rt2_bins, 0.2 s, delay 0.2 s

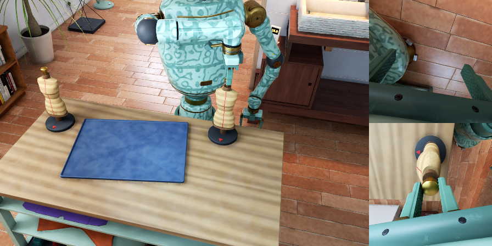R 427 -11 1132, 0 0 -100, -97 25 0, 27. L 12 359 462, 0 0 -100, 47 88 0, 110. Base. Camera 1453 -478 1862, -73 21 -65, 27 96 0

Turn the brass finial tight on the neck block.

0 128 128 128 127 128 128 200 128 128 128 128 128 128 0 128 128 128
